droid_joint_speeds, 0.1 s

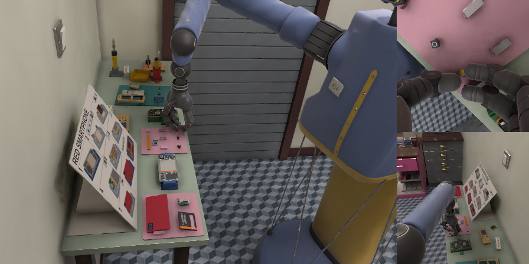R joints 117 61 -126 127 -73 2 -150, 583 -380 18, 1 0 -100, 53 -85 1, 1, tips 0 -14 159, 15 11 161, -15 9 159. Torso joints 584. Camera 998 709 800, -35 -75 -56, -92 38 7

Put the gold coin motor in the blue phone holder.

[-0.02, 0.00, 0.00, 0.00, 0.01, -0.02, 0.00, 1.00, 0.000, 0.000, 0.000, 0.000, 0.000, 0.000, 0.000, 0.000, 0.000, 0.000]
